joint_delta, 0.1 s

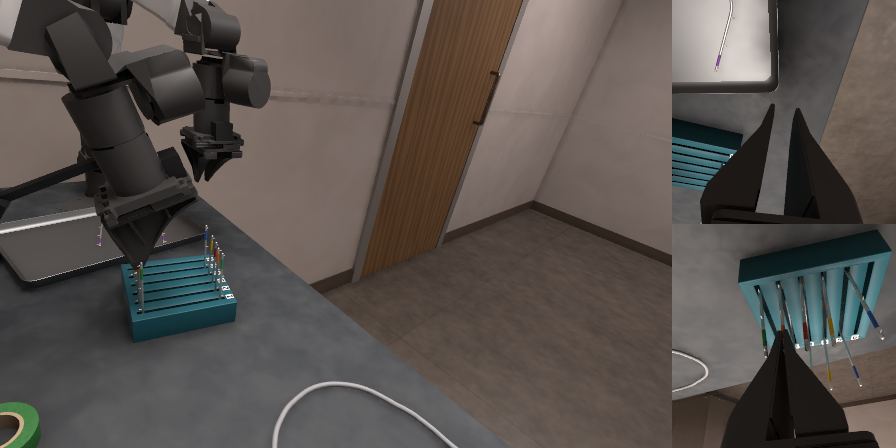R joints 45 9 100 49 94 9, 318 -46 950, 31 22 -93, -58 81 0, 1. L joints 22 -2 107 70 90 -25, 292 227 966, 7 -3 -100, 73 69 3, 16. Camera 536 -435 1231, 2 91 -42, 98 7 20

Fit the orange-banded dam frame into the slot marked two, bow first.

R500500500500500500515 L500500500500500500499
